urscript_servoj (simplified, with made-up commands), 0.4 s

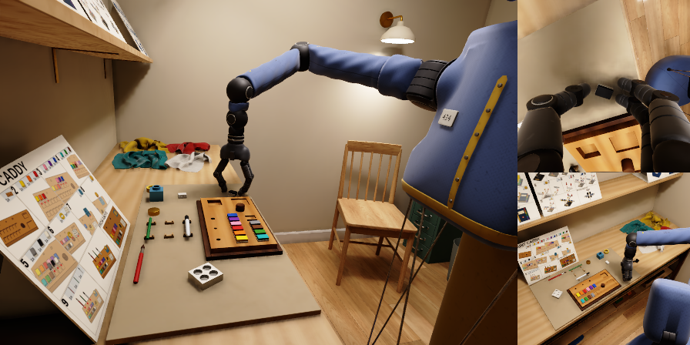R joints 110 58 -126 113 -69 2 -22, 669 -420 838, 0 0 -100, -96 29 0, 43, tips 0 -34 177, 15 32 178, -15 32 178. Torso joints 658. Base. Camera 740 646 1237, -15 -94 -30, -99 13 8
servoj([1.9186, 1.0128, -2.1967, 1.9644, -1.2042, 0.0393, -0.3792])
rq_move(183)
set_thumb([0.000, -0.034, 0.177])
set_index([0.015, 0.032, 0.178])
set_middle([-0.015, 0.032, 0.178])
set_torso([0.658])
set_base([0.000, 0.000, 0.0000])

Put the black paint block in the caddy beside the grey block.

servoj([1.9185, 1.0139, -2.1965, 1.9652, -1.2032, 0.0376, -0.3788])
rq_move(207)
set_thumb([0.000, -0.027, 0.177])
set_index([0.015, 0.025, 0.178])
set_middle([-0.015, 0.025, 0.178])
set_base([0.000, 0.000, -0.0001])
